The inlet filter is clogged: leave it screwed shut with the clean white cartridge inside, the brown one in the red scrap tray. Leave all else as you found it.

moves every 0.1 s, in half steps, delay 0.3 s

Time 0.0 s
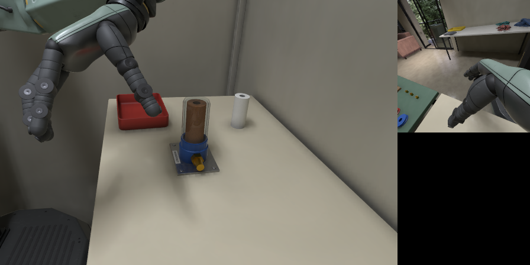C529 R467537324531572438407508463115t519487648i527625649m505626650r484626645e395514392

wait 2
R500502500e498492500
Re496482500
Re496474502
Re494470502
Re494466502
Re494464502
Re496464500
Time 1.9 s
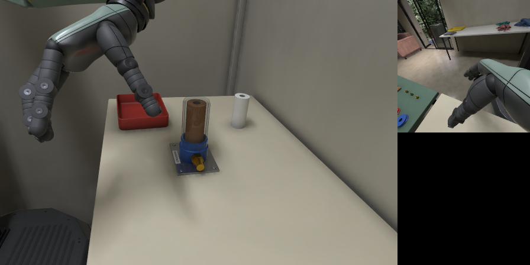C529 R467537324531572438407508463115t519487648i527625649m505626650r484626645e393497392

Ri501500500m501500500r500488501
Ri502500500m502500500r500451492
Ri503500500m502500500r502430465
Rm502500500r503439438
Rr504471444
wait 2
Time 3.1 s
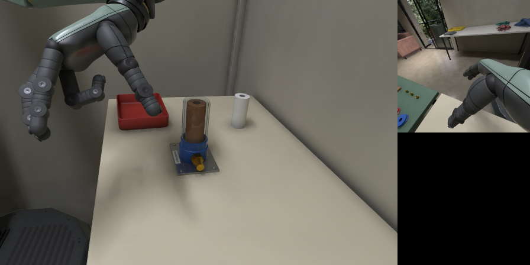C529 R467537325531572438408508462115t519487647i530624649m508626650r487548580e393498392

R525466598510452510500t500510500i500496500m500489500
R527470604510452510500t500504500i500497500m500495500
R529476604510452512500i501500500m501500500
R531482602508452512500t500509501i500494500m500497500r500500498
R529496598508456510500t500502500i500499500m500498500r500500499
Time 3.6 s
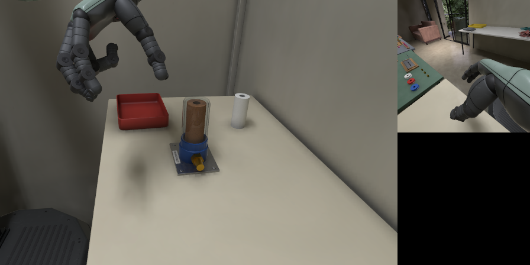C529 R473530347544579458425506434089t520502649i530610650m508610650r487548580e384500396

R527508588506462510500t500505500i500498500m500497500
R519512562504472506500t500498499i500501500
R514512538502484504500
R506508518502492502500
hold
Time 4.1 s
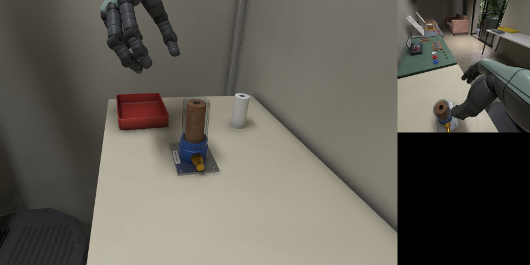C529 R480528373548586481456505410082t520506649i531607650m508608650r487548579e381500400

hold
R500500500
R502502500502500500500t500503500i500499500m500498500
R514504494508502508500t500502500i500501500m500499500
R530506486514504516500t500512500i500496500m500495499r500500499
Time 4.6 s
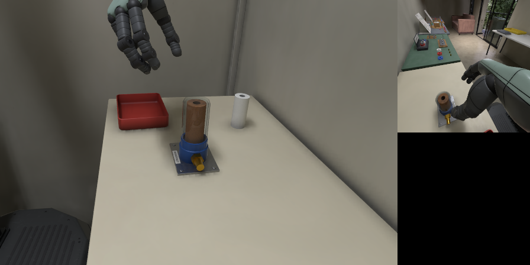C529 R481529377548587484461505408083t520505648i531607650m508608650r487548579e380500400

R546512481522506526500t500502500i500499500m500499500r500500501
R556518477530506532500t500503500m500499500
R558520475532508532500t500496500i500499500m500500501
R546526477528512526500m500499500
R538530480524516520500
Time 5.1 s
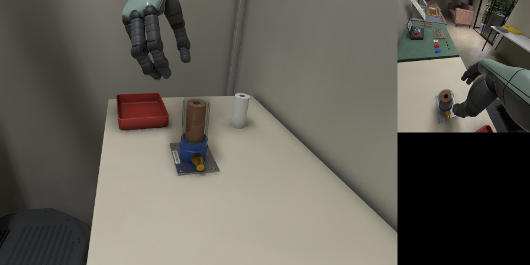C529 R488532375534594495456511411074t520512648i531605650m508604650r487548579e392498400

R532536484522522518500
R520548492514536510500
R506564498506548504500
R500564500502546500500
R498554500500536498500
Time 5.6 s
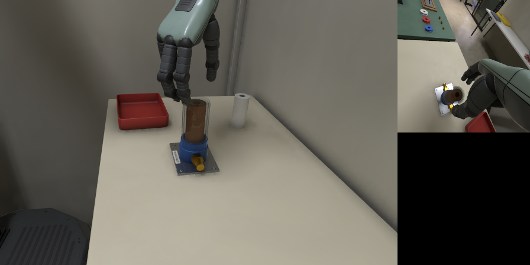C529 R499542370514598515439520424076t520509648i530604650m508604650r487548580e419486394

R498536502500524500500
R498520502500514500500
R500510500500506500500
R500504500500502500500
hold
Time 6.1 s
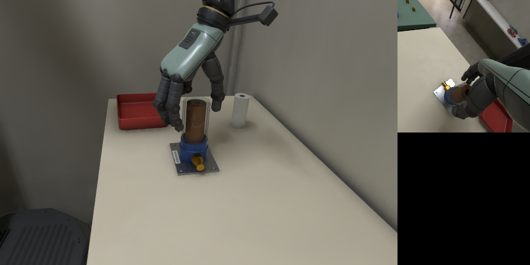C529 R500556370518598511416521449076t520509648i530604650m508604650r487548580e428480392

hold
R498496502500498500500t500502500i500499500m500498500
R498494502t500506500i500496500m500495500
R498492504500496500500
R498492504500496500500t500505500i500496500m500495500
R498496502500496500500t500504500i500495500m500495500
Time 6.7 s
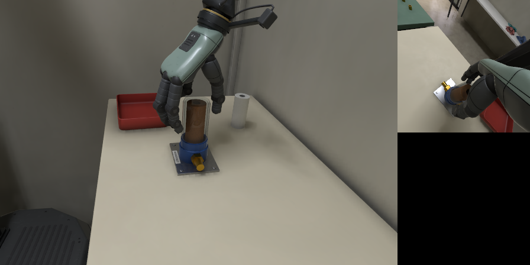C529 R499556370518598511416521450075t520509648i530604650m508603650r487548580e429480392

Rt500504500m500495500
R500500500500498500500t500504500i500495500m500495500
R500500500500496500500t500504500i500495500m500495500
Rt499504500i500495500m500495500
R500500500500496500500t499499500i500495500m500499500
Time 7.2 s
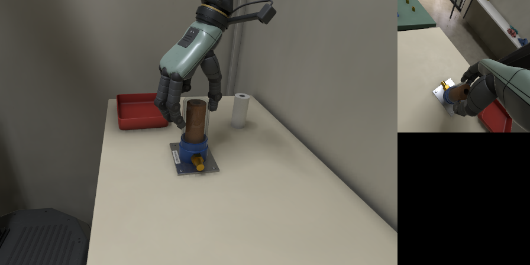C529 R499555371517598511417521448060t520517648i530597650m508595650r487548580e427481392

R500500498500486500500i500495500
R500500498500474500500i500498500m500501500
R502500498500454500500t501516498i500494499m500493498r500500498
R502500500500434500500t502531494i499487497m500486496r500500496
R502500498500424498500t503541489i498481496m499481494
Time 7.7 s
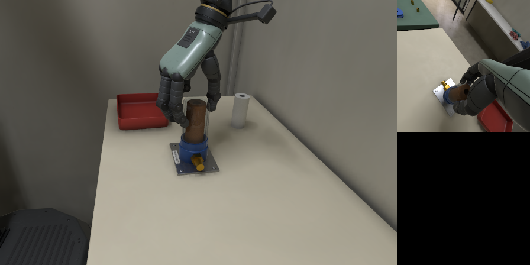C529 R499555371516598512421521443055t520517649i530591650m508592650r487548580e426481392

R504500498500420498500r500500496
R504500498500418498500t497540489i498480496m500481495r500500496
R504500498500418498500
R504500498500422498500t497539489r500500497
R502500500500424498500t499540488r500501497
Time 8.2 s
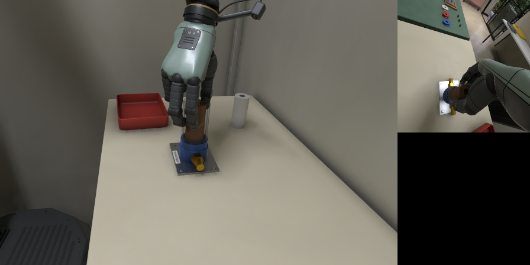C529 R499555371506598520467521408049t525521648i530589650m507589649r487548576e416488394

R502500500502426498500
R500500500502428498500m500481494r500501497
R500500500502430500500
R502500498502430500500
R500500498502432500500r499502499
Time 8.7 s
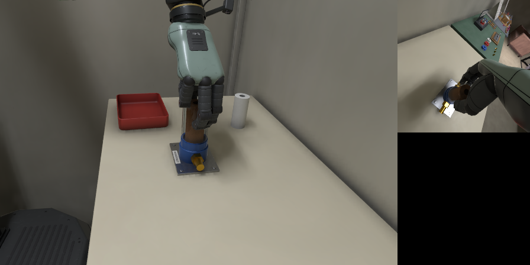C529 R500555371491598518539520410049t521521649i530588650m507589650r487549571e403494394

R500500498502436500500
R502500498502436500500
R500500498504434500500
R500500498504434500500t499540489r500501499
R502500498502434502500
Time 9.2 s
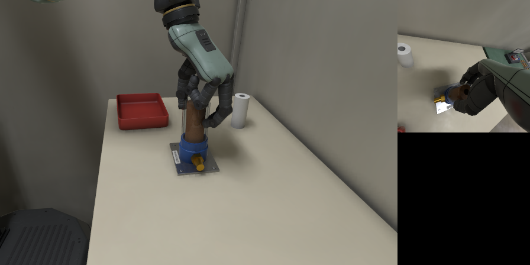C529 R500555371482598509586520453049t521521649i531588650m507589650r486551568e398496392

R502500498502434502500
R500500498502434502500
R500500498502432502500
R500500498502430502500
R500500498500428502500
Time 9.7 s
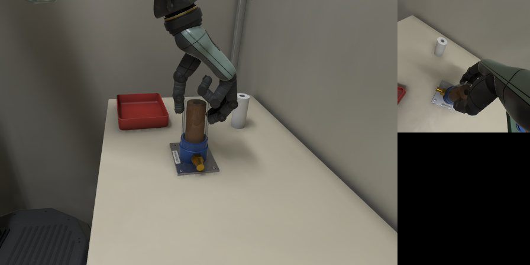C529 R500555372480598496597520514049t521521649i531588650m507589650r486552567e400495388

R500500498500426502500t498539488i498481495m501481494
R500500498500426502500
R500500498500422502500
R500500498500420504500
R500498498500420504500
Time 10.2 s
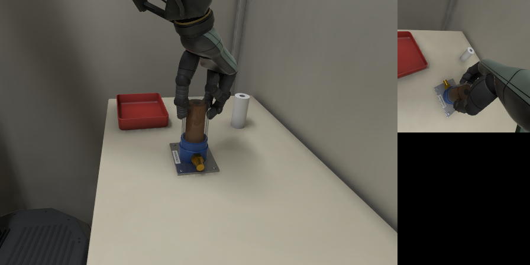C529 R499555372487598484567521572049t521521649i531588650m507589650r486552567e409491383

R500498498500420502500
R500496498498418502500
R500494498498418502500
R502492498498422502500
R502492500498432502500
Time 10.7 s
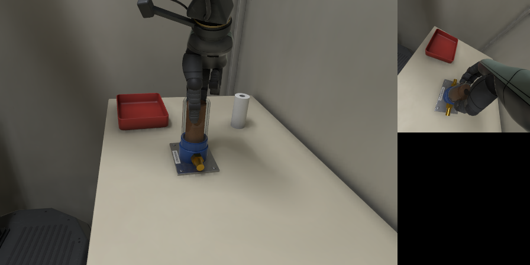C529 R499555372501598480499520598049t519521649i531588650m509590650r486552567e422482379

R502492500498450502500
R502490500498470500500
R504490502498486500500t502539489m499479494
hold
hold
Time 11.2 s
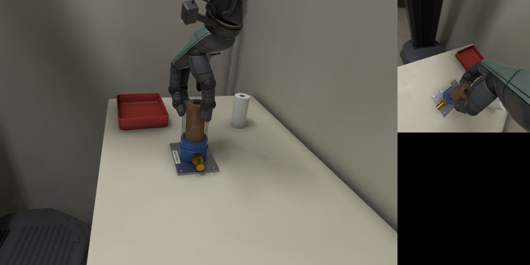C529 R498555371513598485439520576049t518521648i531588650m509591650r486552567e432475380

R504494504498502498500t501526494i498487497m500486496
R504496504498504498500t500506499i500497499m500497499
R502498506t500499500i500501500m500501500
R502500506498506500500
R504500504500516500500t499500500i499501500m500501500
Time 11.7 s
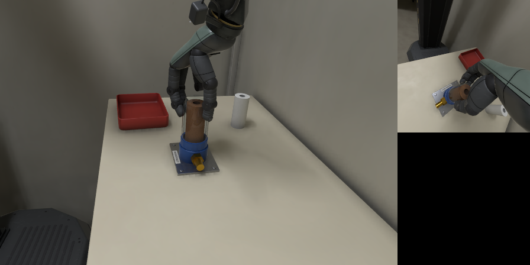C529 R499555371514598485434520572049t519521649i531588650m508591650r486552567e433474381

R504500504500528500500i500501500m500501500
R502500502500548500500t499498499i500503500m500504500
R502500502500566500500t500494500i499507500m500507500r500498504
R502500502500576500500t501492500i499510500m500508500r500499506
R502498500500580500500t501495500i499506500m500505500r500499506
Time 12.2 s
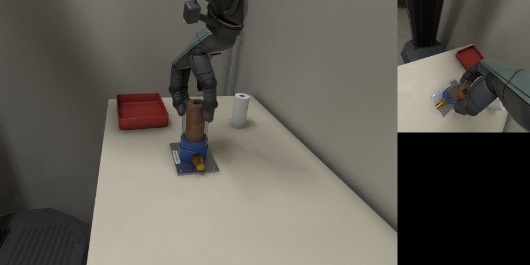C529 R499555372512598483443521580055t519518649i532591650m508592650r486552567e432475381

R502500500500582500500t501499500i500502500m500501500r500499507
R504502500500582498500t501502500i500499500
R504502500500582498500r501498505
R502500498500582498500
R500500498500578500500
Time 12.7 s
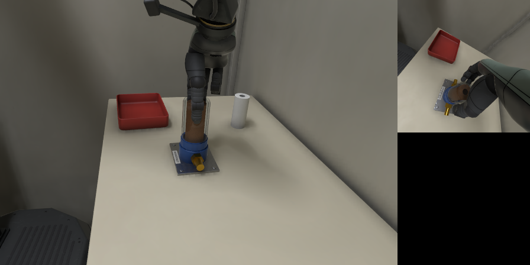C529 R499555372497598479509521597070t519511648i531600650m508600650r486550574e422483380

R502500496500576500500r500500501
R502500496500574498500
R502502498500572498500
R500502498498570500500
R500500498498568500500
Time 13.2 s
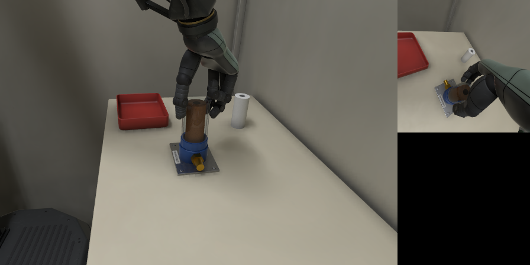C529 R500554372483598487574521564067t520513648i531599650m508600650r487548579e409491383

R500500498500568500500
R500502498500566500500
R500500496498564500500
R498500498498564500500
R498500498498564500500
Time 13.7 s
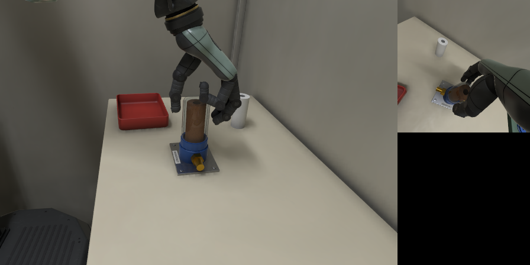C529 R500555372479598500598521503067t520513648i531599650m508600650r487549580e400495388

R498500498498564500500
R498500498500566500500
R498500498500568500500
R498500498500568502500
R498500498500570502500
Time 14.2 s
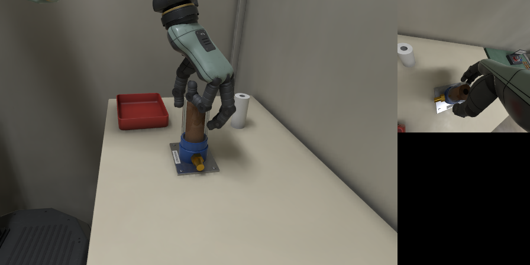C529 R500555371483598512581521445067t520513648i531599650m508600650r487549580e398496392

R498502500500572502500
R496500500498572502500
R496500500498574502500
R496500500500578500500
R496500502502580500500
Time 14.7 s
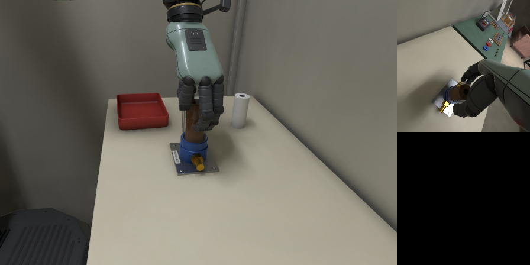C529 R499555371494598521529521407067t520513648i531599650m508600650r487549580e404494394

R498500502502580502500
R498498502500580502500
R498498502500578502500
R496500504502570502500
R498500502502552502500
